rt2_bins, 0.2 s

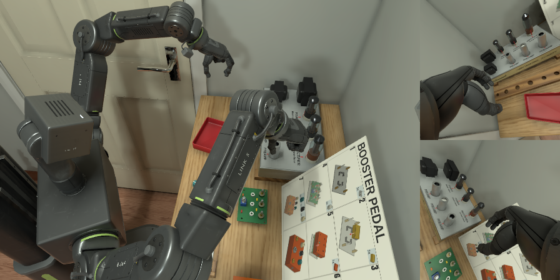R 559 -134 241, 0 0 -100, 100 0 0, 39, tips 13 12 105, 20 63 106, 5 65 105, -9 34 56, -18 33 50. L 515 201 220, -1 1 -100, -99 16 1, 42, tips 13 -12 105, 20 -66 106, 5 -66 105, -9 -34 55, -18 -33 50. Base. Camera 274 -488 809, 18 60 -78, 94 -33 -4

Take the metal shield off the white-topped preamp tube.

0 128 128 128 128 128 128 149 128 127 128 128 127 128 128 127 128 128 128 128 128 128 128 148 97 119 128 128 111 139 128 127 128 128 130 128 128 129 128 128 128 128 128 128 128 128 128 128
